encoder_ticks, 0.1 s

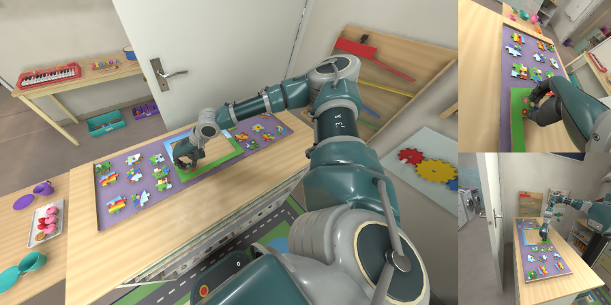R joints 102 51 -122 113 90 -31 3, 485 -82 37, -5 1 -100, 55 84 -2, 20, tips 15 29 124, 24 64 125, 6 64 126, -10 40 64, -21 39 58. Torso joints 622. Base. Camera 118 -43 540, 53 -33 -78, -53 -85 0
3208,2633,664,3330,3069,1699,2078,20,15,29,124,24,64,125,6,64,126,-10,40,64,-21,39,58,622,0,0,2048

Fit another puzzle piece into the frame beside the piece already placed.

3219,2638,665,3342,3053,1694,2094,21,15,29,124,24,65,126,6,65,125,-10,40,65,-21,39,59,622,0,0,2048
